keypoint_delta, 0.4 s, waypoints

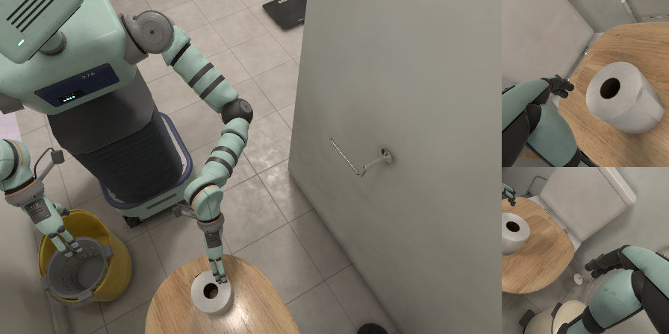R -420 664 213, 0 100 0, 48 0 -88, 81, tips 13 -10 103, 18 89 104, 3 90 105. L -130 866 207, 0 100 1, -24 -1 97, 81, tips 13 31 89, 18 -110 90, 3 -111 91. Camera 1023, -4 88 48, 100 5 0

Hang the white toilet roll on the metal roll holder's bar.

R501503497500500500500501500 L499503493499498502499499502t500500500
